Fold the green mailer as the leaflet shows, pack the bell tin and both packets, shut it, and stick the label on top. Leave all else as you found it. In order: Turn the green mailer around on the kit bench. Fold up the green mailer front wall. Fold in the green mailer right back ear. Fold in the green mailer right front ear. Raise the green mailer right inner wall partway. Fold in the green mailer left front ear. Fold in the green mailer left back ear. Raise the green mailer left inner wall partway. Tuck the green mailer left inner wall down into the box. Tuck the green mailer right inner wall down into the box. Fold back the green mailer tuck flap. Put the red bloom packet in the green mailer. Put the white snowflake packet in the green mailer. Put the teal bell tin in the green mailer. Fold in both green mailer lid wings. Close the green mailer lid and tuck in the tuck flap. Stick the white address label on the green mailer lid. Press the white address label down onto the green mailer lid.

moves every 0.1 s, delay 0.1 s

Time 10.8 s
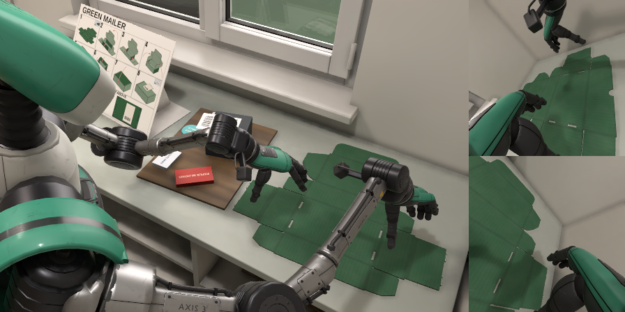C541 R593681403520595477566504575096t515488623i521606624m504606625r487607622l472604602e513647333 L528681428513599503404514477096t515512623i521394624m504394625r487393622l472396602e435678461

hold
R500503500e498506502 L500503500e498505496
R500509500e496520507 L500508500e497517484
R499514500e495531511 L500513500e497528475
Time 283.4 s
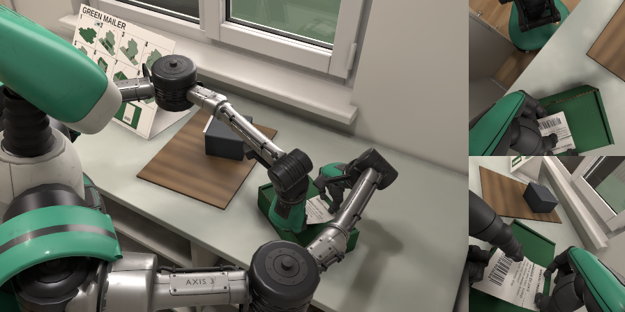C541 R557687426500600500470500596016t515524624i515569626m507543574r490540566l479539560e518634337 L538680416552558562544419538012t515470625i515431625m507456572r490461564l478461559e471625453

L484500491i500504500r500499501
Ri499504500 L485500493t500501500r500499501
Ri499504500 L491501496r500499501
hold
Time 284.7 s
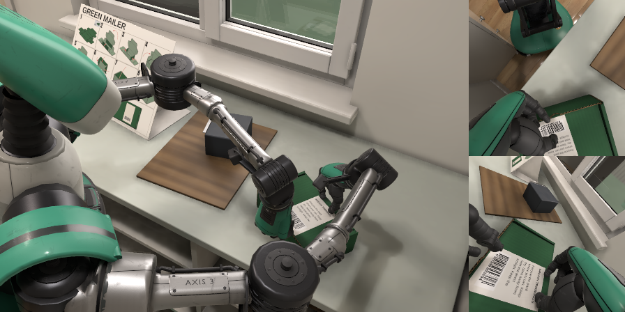C541 R557687426500600500471500596016t515525624i515570625m507543575r490540566l479539560e518634337 L531681413552558562545419538010t515471625i515434625m506457574r490460566l478461559e470625455

hold
L496492506499499500500t500506500i500495501
L487477515498498501500t500512500i500489501
R500502499 L485471526495495502500t500517500i500484500e487486529
R499496499i499503501 L490477534491492504500t500515500i500486500
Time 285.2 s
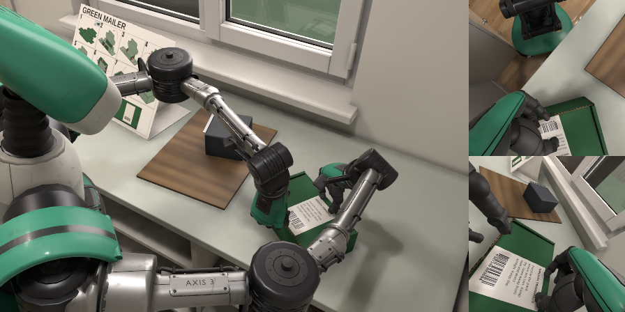C541 R557687426500600500471500596016t515525624i515570625m507543575r490540566l479539560e518634337 L527675416550560562545420541022t515479625i515427626m506457574r490460566l478461559e469624459

R494494497 L496484539489490505500
R486496493i500499500 L498487540488489505500
R484502491i501497499 L498486539488488505500
R489508494 L498486539488488505500
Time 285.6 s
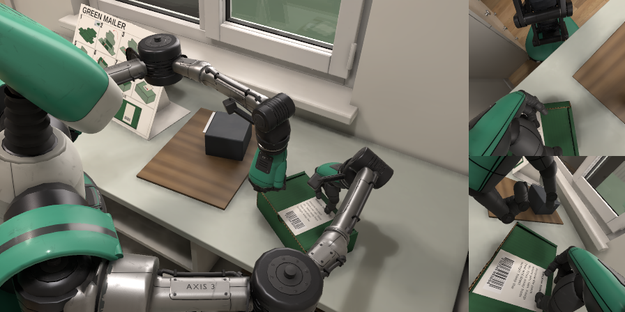C541 R553686424500600499471501596017t515525624i515571626m507543575r490540566l479539560e519633331 L525667435535575556541433562039t515491625i515416626m506457574r490460566l478461559e459622475

R496509498 L498487540488488505500
L498488541488489506500e484499518
R499501499 L498488540488489506500e486498515
R499495498 L499487540488489505500e487499513
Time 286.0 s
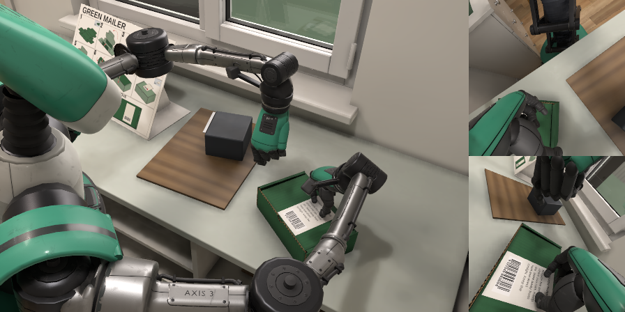C541 R551687423500600500471500596016t515525624i515569625m507543575r490540566l479539560e519634330 L523662451520586546534450579040t515491625i515416626m506457574r490460566l478461559e452622483

R494493496 L499490531491491504500
R484495492 L499495515
R482502491
R489508493 L500499498500500500500
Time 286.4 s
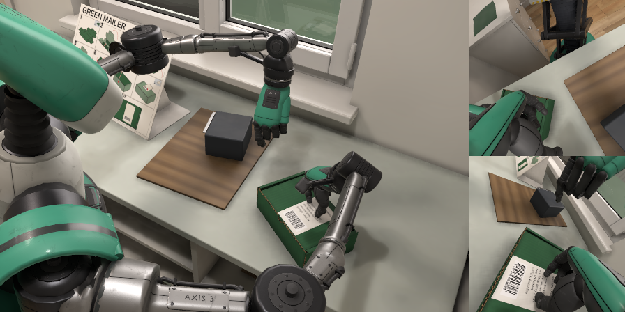C541 R546686421500600499471501596016t515525624i515570625m507543575r490540566l479539560e519633324 L522660459514591540529458586040t515491625i515416626m506457574r490460566l478461559e450622485

R497509497 L500500499
R499505500
R499501500499500500500
R499494499e501493500
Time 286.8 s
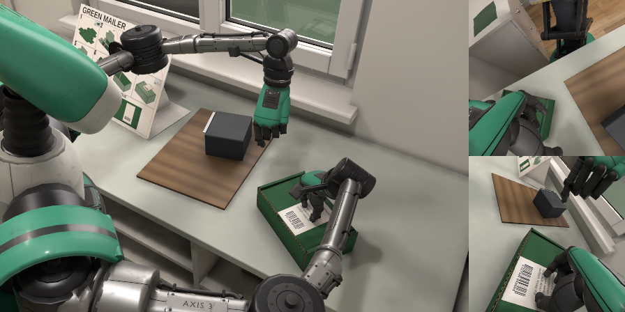C541 R545688420500600499471501596016t515525624i515569625m507543575r490540566l479539560e518634323 L522660459514591540529458586040t515491625i515416626m506457574r490460566l478461559e450622485

R493492496
R485494492
R482503491
R489508495
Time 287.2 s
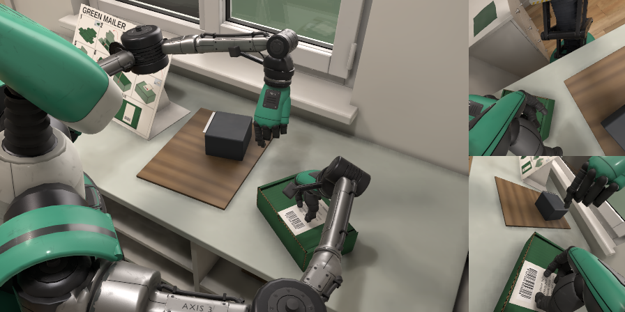C541 R541686418500600499471501596016t515525624i515569625m507543575r490540566l479539560e518632320 L522660459514591540529458586040t515491625i515416626m506457574r490460566l478461559e450622485

R496509498
R500505500
hold
hold
hold
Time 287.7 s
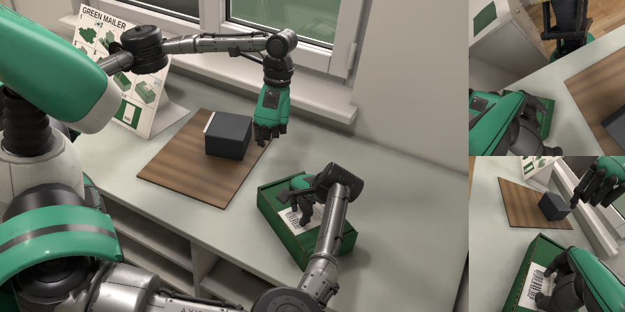C541 R539688417500600499471501596016t515525624i515569625m507543575r490540566l479539560e518633318 L522660459514591540529458586040t515491625i515416626m506457574r490460566l478461559e450622485

R502484497t500495501i500505501
R505467493500501500500t499490501i499512501e500485493
R513463483502505500500t500485500i500515500e498484484
R520473472502508500500e495490476
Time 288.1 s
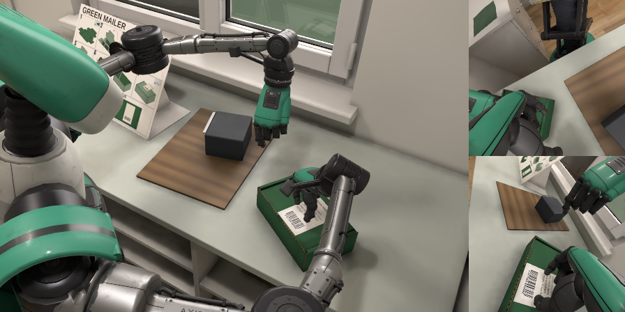C541 R541680415500600500472500596026t515518625i515577626m507543575r490540566l479539560e518630317 L522660459514591540529458586040t515491625i515416626m506457574r490460566l478461559e450622485

R525479465503510500500i500505500e493494472
R526481464503510501500i500501500e491495472
R526481465503510501500e491495475
R526481465503510501500
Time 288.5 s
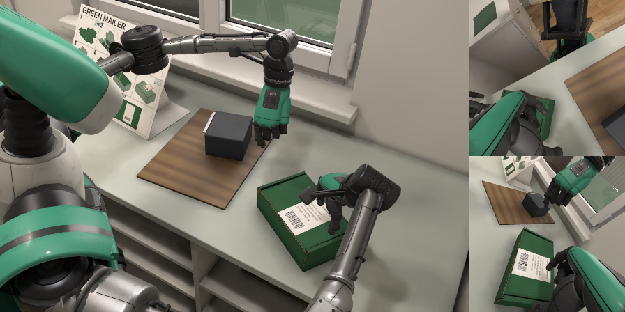C541 R552671401500600504486496599039t515509624i515585626m507543575r490540566l479539560e515627305 L522660459514591540529458586040t515491625i515416626m506457574r490460566l478461559e450623485

R525482465503510501500
R524483467502510500500
R515489479501506500500
R505496492
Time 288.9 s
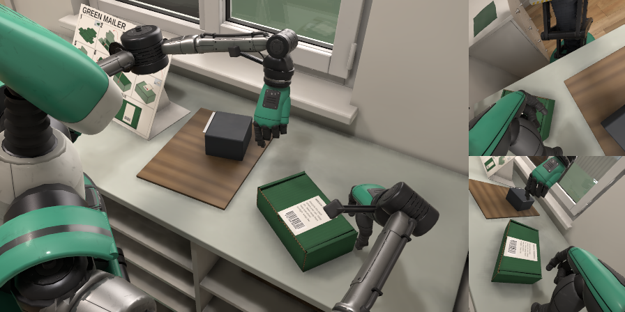C541 R562663387500600508501492600040t515509624i515584626m507543575r490540566l479539560e511626296 L522660459514591540529458586040t515491625i515416626m506457574r490460566l478461559e450623485

R500500500500500500500
hold
R498501503t500504501i500498500
R492505516499496500500t500510501i500492500
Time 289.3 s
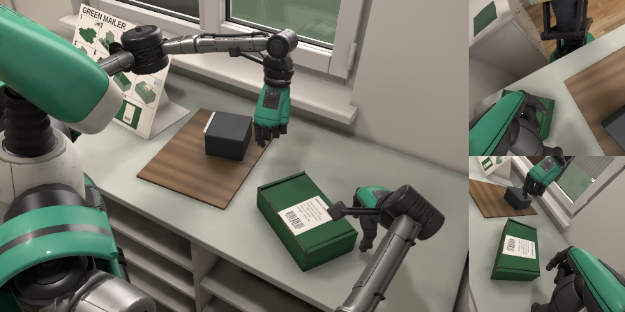C541 R562663387500600509501491600039t515510624i515584626m507543575r490540566l479539560e511626295 L522660459514591540529458586040t515491625i515416626m506457574r490460566l478461559e450623485

R485511531497492500500t500512500i500489500e510499521
R481514539496490499500t500510500i500488500
R481514540497490499500t500501499i500496499
R481515539497490500500t501512498i502486497m500500498r500500498l500500498
